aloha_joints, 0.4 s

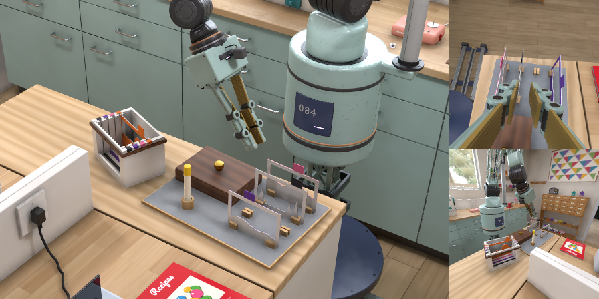R joints 16 30 133 58 40 -153, 570 43 212, 5 56 -83, 100 -8 0, 22. Torso joints 220. Base. Camera 1881 777 1210, -70 -43 -57, -54 84 2
[0.272, 0.521, 2.320, 1.007, 0.706, -2.675, 0.13, 0.220, 0.000, 0.000, 0.000]

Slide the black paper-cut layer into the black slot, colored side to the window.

[0.275, 0.522, 2.319, 1.006, 0.709, -2.676, 0.12, 0.220, 0.001, 0.088, 0.000]
